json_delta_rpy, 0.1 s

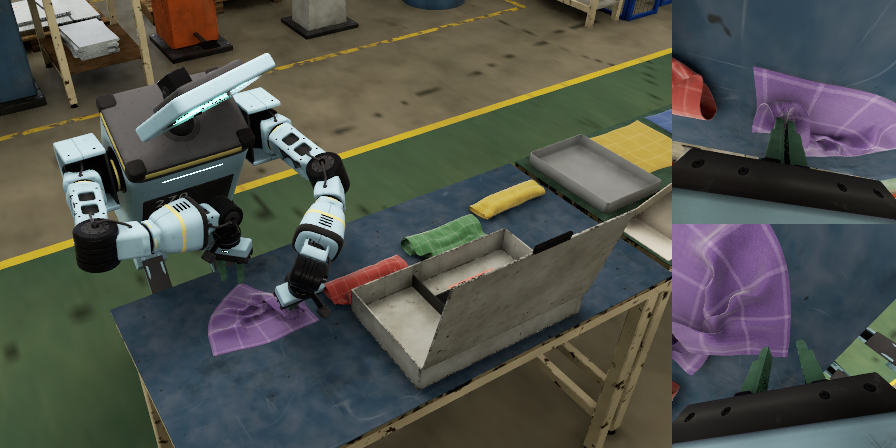R 386 -4 54, -1 0 -100, -69 -72 0, 36. L 541 89 37, -48 2 -88, -1 -100 -1, 3. Base. Camera 1707 -473 1272, -68 41 -61, 52 86 -1

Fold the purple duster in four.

{"right": {"position": {"x": 2.0, "y": 3.8, "z": -2.7}, "rotation": {"roll": 0.2, "pitch": 0.1, "yaw": -2.5}}, "left": {"grip": 0.00}}
